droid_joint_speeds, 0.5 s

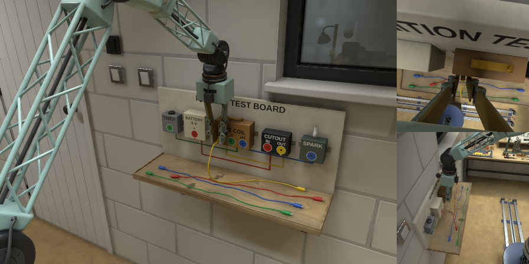R joints 8 33 92 1 50 -9, 849 -112 184, 8 1 -100, 0 -100 -1, 24. Torso joints 83. Camera -186 -646 706, 79 47 -39, 50 -86 -3

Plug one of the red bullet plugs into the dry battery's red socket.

[-0.05, -0.09, 0.10, 0.07, 0.02, -0.73, 0.87, 0.000]
